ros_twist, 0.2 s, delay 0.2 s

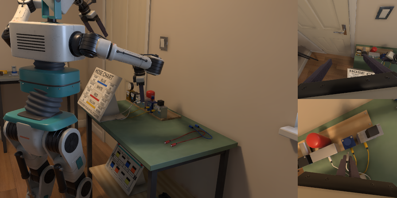R 509 -295 93, 17 -6 -98, -90 -42 -13, 11. L 574 75 471, 58 -18 -80, -30 -95 0, 128. Base. Camera -953 -974 551, 88 38 -27, 41 -91 5

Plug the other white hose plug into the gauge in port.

right_twist: {linear: {x: 0.148, y: 0.209, z: -0.018}, angular: {x: 0.09, y: -0.13, z: 0.50}}
right_gripper: {position: 0.000}
left_twist: {linear: {x: 0.000, y: 0.000, z: 0.000}, angular: {x: 0.00, y: 0.00, z: 0.00}}
left_gripper: {position: 0.128}
cmd_vel: {linear: {x: 0.000, y: 0.000}, angular: {z: 0.00}}
